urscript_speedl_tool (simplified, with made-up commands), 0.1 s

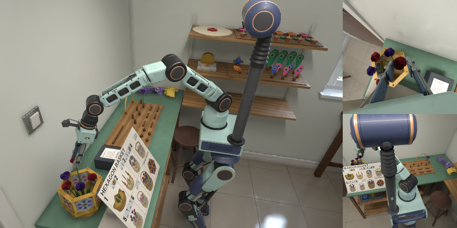R -382 734 706, -37 91 -17, -43 0 90, 38. Base. Camera 970, 3 55 83, 100 -6 0

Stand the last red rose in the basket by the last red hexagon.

speedl(in_tool([-0.005, -0.001, 0.010, 0.00, 0.00, 0.00]), a=5)
rq_move(196)
set_base([0.000, 0.000, 0.00])
